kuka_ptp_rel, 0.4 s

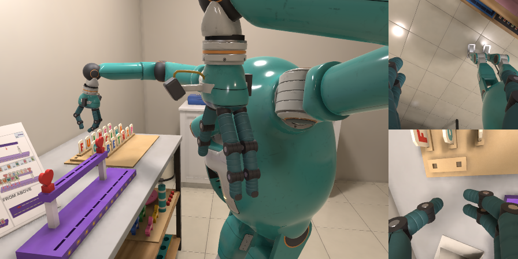R joints 63 86 -49 85 85 -81 -137, 506 -508 178, 19 -9 -98, -86 46 -21, 26, tips 0 -22 146, 12 21 146, -12 21 147. L joints 113 112 -77 131 -60 99 -45, 272 354 325, 0 0 -100, 0 -100 0, 126, tips 0 75 145, 12 -74 147, -12 -74 147. Torso joints 478. Base. Camera 431 703 488, -31 -91 -27, -95 32 0

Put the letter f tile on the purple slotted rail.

R: PTP_REL {A1 -4.98, A2 -2.21, A3 0.49, A4 -14.54, A5 -1.16, A6 10.60, A7 -14.20}
R: GRIP(26.4)
